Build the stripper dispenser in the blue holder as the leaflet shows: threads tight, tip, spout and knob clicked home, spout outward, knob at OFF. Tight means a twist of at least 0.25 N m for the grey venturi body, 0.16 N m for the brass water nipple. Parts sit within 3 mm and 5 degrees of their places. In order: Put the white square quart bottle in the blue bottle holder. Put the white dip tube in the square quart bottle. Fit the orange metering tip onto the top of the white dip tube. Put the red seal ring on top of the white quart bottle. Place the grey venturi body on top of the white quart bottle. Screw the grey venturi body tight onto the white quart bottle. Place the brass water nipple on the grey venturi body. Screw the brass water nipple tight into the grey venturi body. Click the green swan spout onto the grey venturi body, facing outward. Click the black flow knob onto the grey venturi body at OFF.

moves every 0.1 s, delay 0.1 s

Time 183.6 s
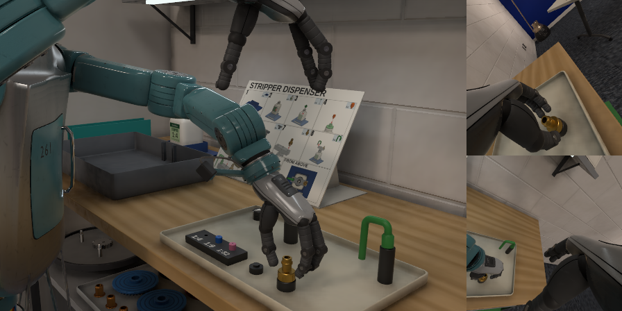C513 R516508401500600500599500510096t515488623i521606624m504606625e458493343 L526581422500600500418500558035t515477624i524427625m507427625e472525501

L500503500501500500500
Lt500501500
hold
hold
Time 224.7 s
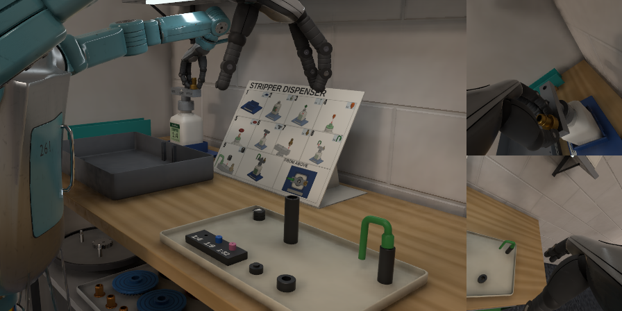C513 R516508402500600500599500510096t515488623i521606624m504606625e458493343 L472530641500600500581500442022t515473624i524436625m507437625e433494587

Li500505500m500499500
Lt500496499i500501499m500503499
Lt501490498i499501499m500505498
L500500500500502500500t500493499i499500499m500503499
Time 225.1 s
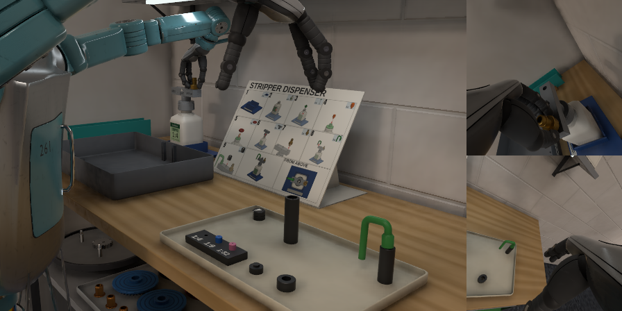C513 R516508401500600500599500510096t515488623i521606624m504606625e458493343 L472530641500600500582500442021t515474624i524437625m507438625e433494587

L500500500500508500500t500494499i499502499m500503499
L500500500500516500500t500493499i500503499m500504499
L500500501500529500500i500504499
L500500501499540500500
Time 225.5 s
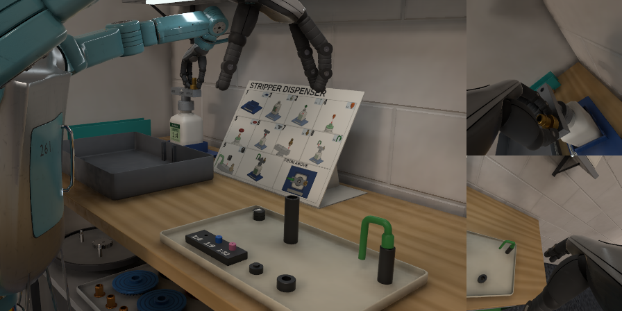C513 R516508401500600500599500510096t515488623i521606624m504606625e458493343 L472530641500600500574500433020t515472624i523437625m507438625e428495589

L500500500499547500500t500492498
L500500500500549500500t500491498i499504499m499505498
L500500500500549500500t500490497i499505499
L500500500499549500500t500489497m500506498
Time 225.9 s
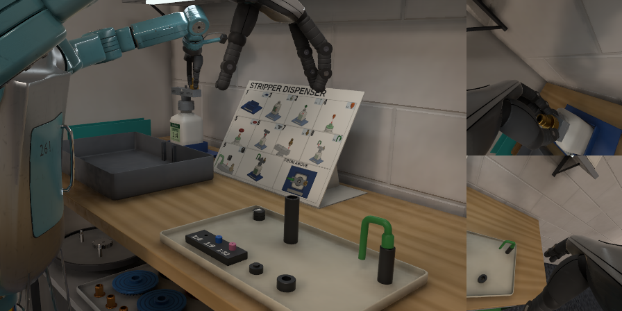C513 R516508401500600500599500510096t515488623i521606624m504606625e458493343 L472530642499600500510500400019t516472624i524437625m506438625e406503596

L500500500499550499500i499506499m500506498
L500500499500550499500
L500500499500550500500e483512500
L500500500499550500500
